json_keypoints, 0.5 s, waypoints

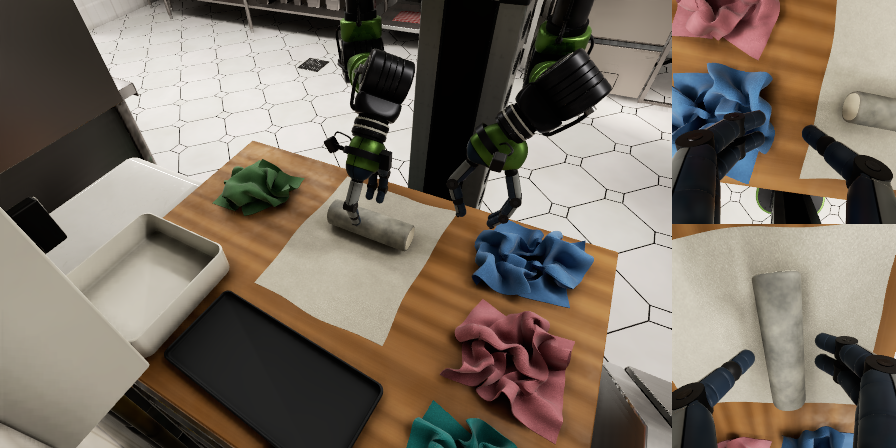R 474 -7 68, 5 0 -100, -100 1 -5, 59, tips 0 -38 145, 12 39 147, -12 38 147. L 431 188 96, 37 0 -93, 9 -100 3, 36, tips 0 27 145, 12 -26 146, -12 -26 146. Base. Camera 960 251 600, -57 -39 -72, -50 87 -7
{"right": {"points": [467.6, -7.1, 188.1, 513.7, -7.5, 70.5, 434.4, -6.8, 66.2], "thumb": [0.0, -38.1, 145.2], "index": [11.5, 38.6, 146.7], "middle": [-11.5, 38.3, 146.7]}, "left": {"points": [386.8, 187.9, 207.4, 433.5, 160.6, 96.7, 428.7, 216.4, 95.1], "thumb": [0.0, 26.8, 144.9], "index": [11.5, -26.3, 145.9], "middle": [-11.5, -26.3, 145.9]}, "base": [0.0, 0.0, 0.000]}

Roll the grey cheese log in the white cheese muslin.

{"right": {"points": [437.9, -51.1, 201.7, 475.5, -51.4, 82.9, 408.7, -50.8, 80.6], "thumb": [0.0, -31.4, 145.0], "index": [11.5, 32.3, 146.4], "middle": [-11.5, 32.2, 146.5]}, "left": {"points": [374.2, 147.8, 192.1, 398.4, 123.4, 74.0, 395.9, 176.6, 74.6], "thumb": [0.0, 25.1, 145.4], "index": [11.5, -24.7, 146.4], "middle": [-11.5, -24.7, 146.4]}, "base": [0.1, -0.1, 0.000]}
